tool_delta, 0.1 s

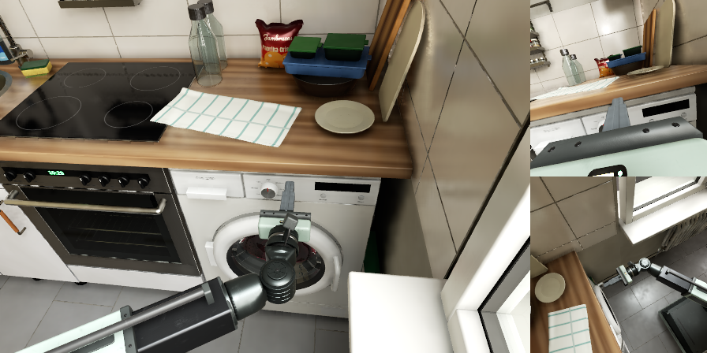R 18 617 616, 14 1 99, 99 0 -14, 0. Camera 1510, -5 68 73, 100 7 0

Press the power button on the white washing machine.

R476500500500502500500
